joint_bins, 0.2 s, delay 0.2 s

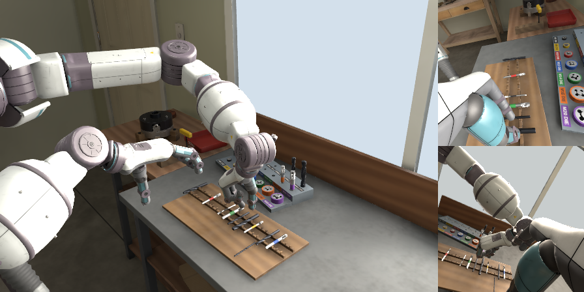R joints 93 34 -73 126 -134 53 -134, 578 162 283, 12 38 -92, 58 72 37, 119, tips 21 -14 152, 30 130 154, 6 130 154. L joints 112 51 -108 90 -87 99 38, 674 405 86, 22 21 -95, 97 -12 20, 4, tips 21 -40 153, 24 -76 155, 9 -54 93. Torso joints 474. Base. Camera 1068 -556 790, -40 81 -44, 91 42 -5

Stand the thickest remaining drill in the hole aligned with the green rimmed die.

127 128 128 128 127 128 128 255 128 128 128 128 128 128 128 128 128 131 117 110 124 128 126 131 10 128 128 128 128 128 128 128 128 128 129 128 128 128
